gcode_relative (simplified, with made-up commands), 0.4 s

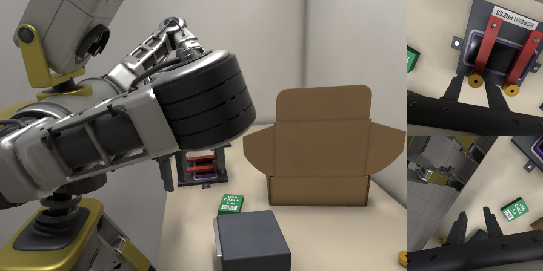R 240 -21 112, 0 0 -100, 62 79 0, 32. L 342 190 50, 0 0 -100, -12 99 0, 42. Base. Camera 333 -579 423, -4 94 -35, 100 1 -9

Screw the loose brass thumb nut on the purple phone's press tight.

T2 G91 G1 X0.2 Y0.1 Z-0.2 A0.2 B0.0 C49.4 S41.6
